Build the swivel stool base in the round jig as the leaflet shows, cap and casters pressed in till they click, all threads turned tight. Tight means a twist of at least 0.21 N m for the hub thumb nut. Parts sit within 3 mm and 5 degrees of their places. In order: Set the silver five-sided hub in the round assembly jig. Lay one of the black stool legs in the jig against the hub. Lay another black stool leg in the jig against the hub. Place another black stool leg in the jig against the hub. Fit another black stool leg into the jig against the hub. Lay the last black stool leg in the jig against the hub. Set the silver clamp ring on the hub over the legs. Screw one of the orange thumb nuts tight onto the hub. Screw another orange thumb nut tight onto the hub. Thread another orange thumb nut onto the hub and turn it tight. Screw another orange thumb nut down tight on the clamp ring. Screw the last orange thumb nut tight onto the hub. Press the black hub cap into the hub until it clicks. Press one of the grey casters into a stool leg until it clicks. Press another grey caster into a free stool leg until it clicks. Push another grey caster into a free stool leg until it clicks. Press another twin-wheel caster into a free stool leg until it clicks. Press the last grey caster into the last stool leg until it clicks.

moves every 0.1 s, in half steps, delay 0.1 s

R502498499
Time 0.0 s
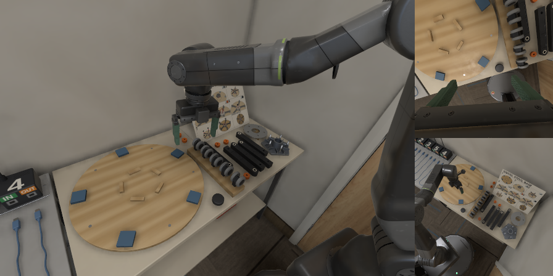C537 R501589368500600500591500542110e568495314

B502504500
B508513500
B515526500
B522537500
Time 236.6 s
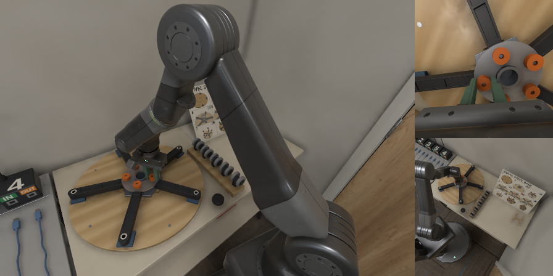C537 R461645373500600500405500530027e501513332

R502498499500552500500
R502498499500594500500
R502498499500610500500
R502498499500612500500
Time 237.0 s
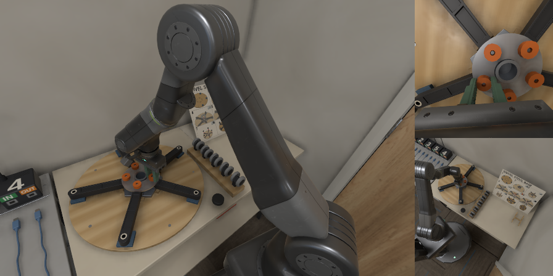C537 R461645373500600500429500571027e501513332

R502498499500614500500
R502498499500614500500
R502498499500614500500
R502498499500614500500
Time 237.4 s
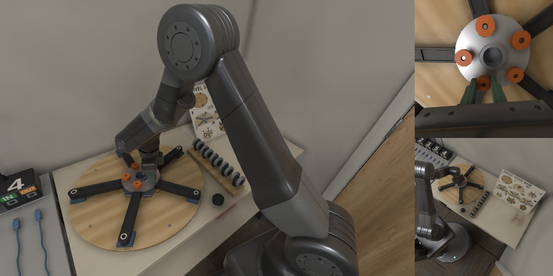C537 R461645373500600500517500598027e501513332

R502498499500614500500
R502498499500614500500
R502498499500614500500
R502498499500614500500
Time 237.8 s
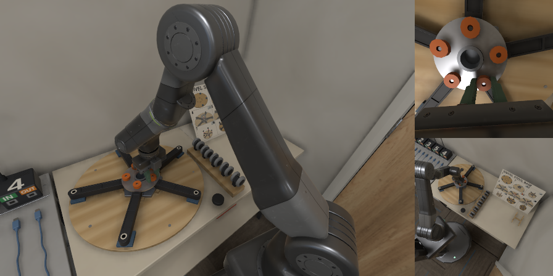C537 R461645373500600500580500560027e501513332

R502498499500614500500
R502498499501614502500
R502498499501614502500
R502498499501614502500
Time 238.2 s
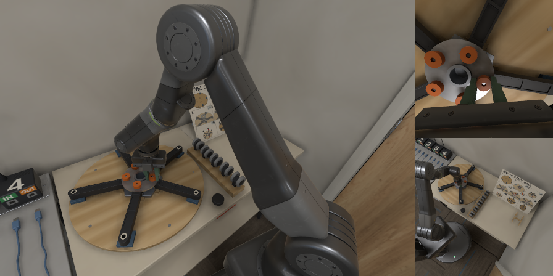C537 R461645373500600500598500479027e501514332

R502498499501614502500
R502498499501614502500
R502498499501614502500
R502498499501614502500
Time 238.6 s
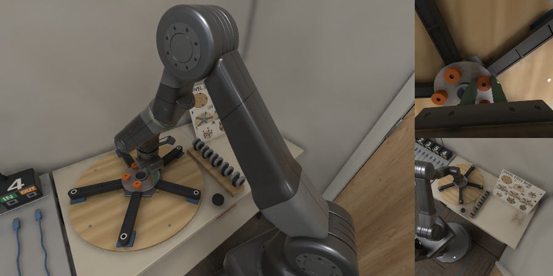C537 R461646373500600500548500412027e501514332

R502498499501614502500
R502498499500602500510
R502498499502560499500
R502498499502520499500
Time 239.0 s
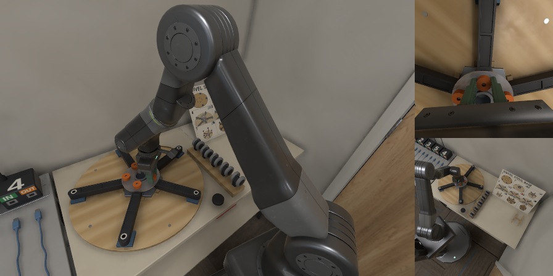C537 R461646373500600500471500404027e501514332

hold
hold
hold
R504498499501490502500
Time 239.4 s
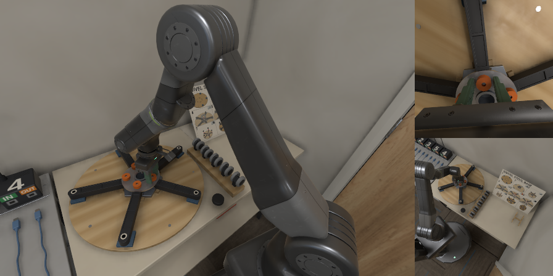C537 R461645373500600500470500405037e501514332

R504498499501448502500
R502498499500408500500
R502500499500390500500
R502500499500386500500
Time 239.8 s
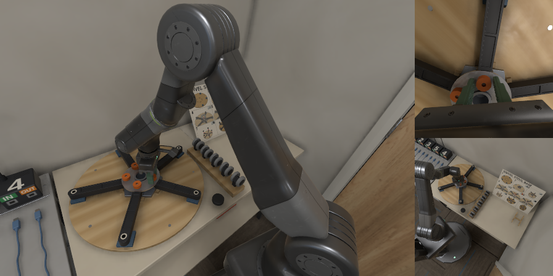C537 R461645373500600500516500401037e501514332

R502498499500386500500
R502498499500386500500
R502498499500386500500
R504498499500386500500
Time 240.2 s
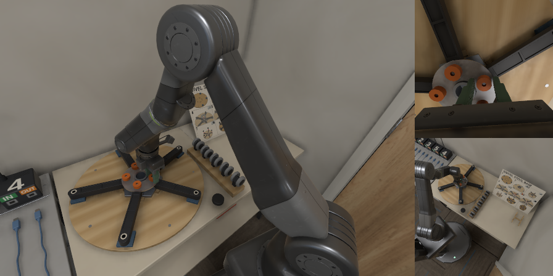C537 R461646373500600500586500448037e501514332

R502498499500386500500
R502498499500386500500
R502498499500388500500
R504498499500388500500
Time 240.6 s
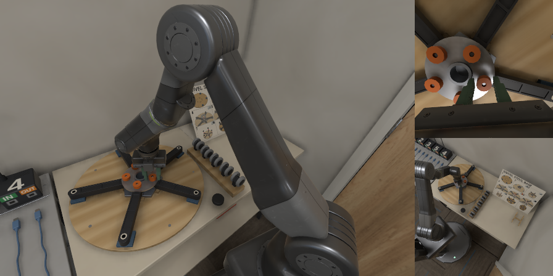C537 R461646373500600500595500531037e501514332

R504498499500386500500
R502498499500386500500
R502498499500386500500
R502498499500386500500
